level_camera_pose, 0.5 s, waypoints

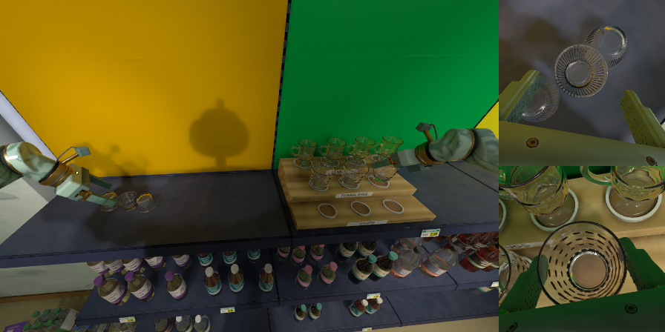R 500 359 489, -12 76 64, 98 0 18, 79. L -467 405 388, 39 87 32, 63 0 -78, 91. Base. Camera 496, 0 60 80, 100 0 0
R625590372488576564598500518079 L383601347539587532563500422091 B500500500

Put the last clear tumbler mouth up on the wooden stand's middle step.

R625594372488575565598500518069 L389613352539587531563500422091
